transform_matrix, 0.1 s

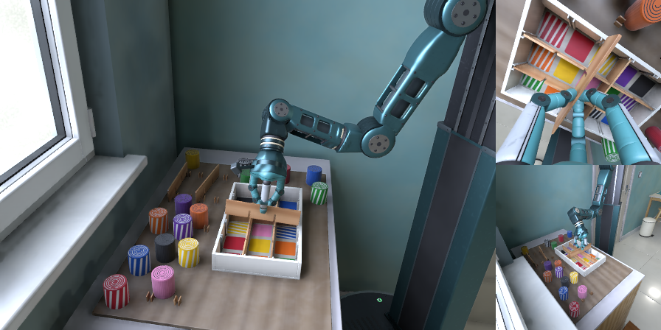R 498 -40 116, 8 1 -100, -40 -91 -4, 0, tips 0 -11 152, 6 3 151, -6 3 151. Base. Camera 817 807 707, -27 -84 -46, -96 29 3
matrix: 0.912 -0.403 0.078 0.498 -0.405 -0.914 0.012 -0.040 0.067 -0.043 -0.997 0.116; gripper: 0.000; thumb: 0.000 -0.011 0.152; index: 0.006 0.003 0.151; middle: -0.006 0.003 0.151
base: 0.000 0.000 0.000

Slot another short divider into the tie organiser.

matrix: 0.912 -0.404 0.074 0.498 -0.405 -0.914 0.005 -0.040 0.066 -0.034 -0.997 0.114; gripper: 0.036; thumb: 0.000 0.017 0.132; index: -0.026 -0.015 0.120; middle: 0.027 -0.015 0.120
base: 0.000 0.000 -0.001
